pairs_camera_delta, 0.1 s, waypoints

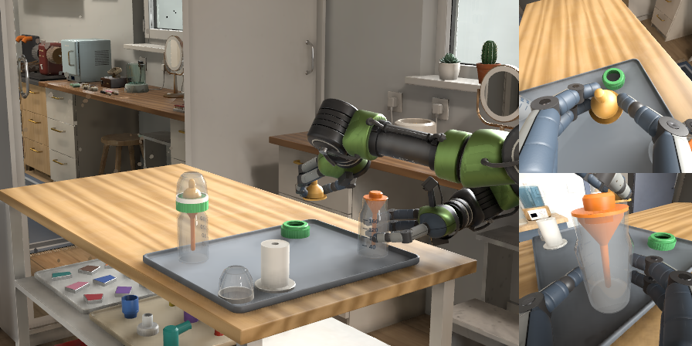R 222 112 1527, -98 18 -2, -6 -22 97, 51, tips 0 -33 145, 12 35 147, -12 35 146. L 108 27 1530, -36 41 84, 93 13 34, 23, tips 0 22 145, 12 -14 145, -12 -23 147. Base. Camera 497, 0 -98 -22

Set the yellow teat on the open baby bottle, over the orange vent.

R: position x=+0 y=+0 z=+0 rotation rx=+0.1 ry=-0.1 rz=-0.2 grip=-14 thumb thumb_x=+0 thumb_y=+31 thumb_z=-11 index index_x=+0 index_y=-28 index_z=-7 middle middle_x=+0 middle_y=-27 middle_z=-7 | L: position x=+103 y=-22 z=-25 rotation rx=+0.2 ry=+6.8 rz=+1.6 grip=-15 thumb thumb_x=+0 thumb_y=-6 thumb_z=-2 index index_x=+0 index_y=+1 index_z=-1 middle middle_x=+0 middle_y=+11 middle_z=-3 | base forward=+0 left=+0 turn_left=+0.0
